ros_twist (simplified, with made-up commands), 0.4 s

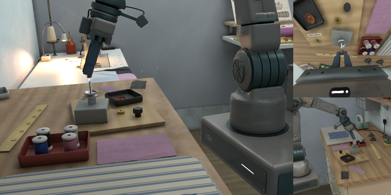R 500 -34 134, 37 -2 -93, 7 100 0, 11. Camera 609 788 310, -27 -91 -30, -95 30 -5

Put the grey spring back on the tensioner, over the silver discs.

twist: {linear: {x: 0.000, y: 0.001, z: -0.025}, angular: {x: 0.00, y: 0.00, z: 0.00}}
gripper: {position: 0.008}
